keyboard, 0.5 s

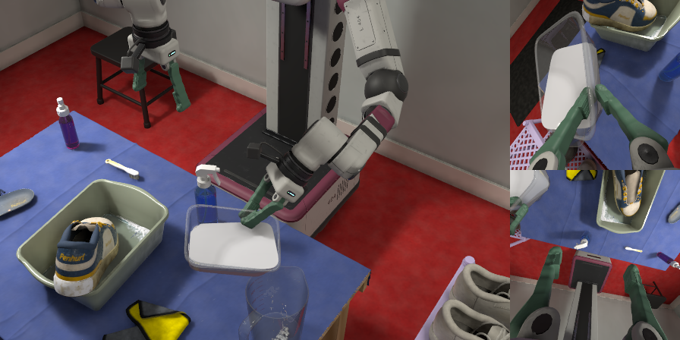R -190 668 936, 0 100 0, -80 0 60, 100. L -25 844 774, -65 71 -25, -23 13 96, 3. Camera 1075, -1 68 73, 100 1 0

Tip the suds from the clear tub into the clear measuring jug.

L> a1 r2 s1 i1 q1 j1 x3
